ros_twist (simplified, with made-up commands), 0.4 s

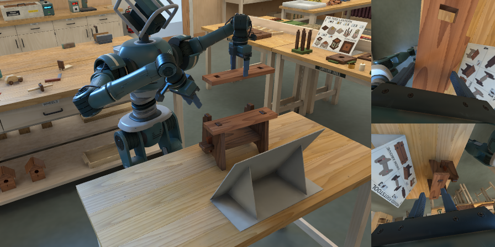R 474 -137 1232, 0 56 -83, -100 1 0, 38. L 399 227 1240, 0 0 -100, 95 -32 0, 88. Base. Camera 1246 -897 1726, -65 60 -47, 70 72 -4

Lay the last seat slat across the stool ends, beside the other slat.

right_twist: {linear: {x: 0.000, y: 0.000, z: 0.000}, angular: {x: 0.00, y: 0.00, z: 0.00}}
right_gripper: {position: 0.038}
left_twist: {linear: {x: -0.020, y: -0.099, z: -0.188}, angular: {x: -0.01, y: -0.01, z: -0.02}}
left_gripper: {position: 0.078}
cmd_vel: {linear: {x: 0.000, y: 0.000}, angular: {z: 0.000}}
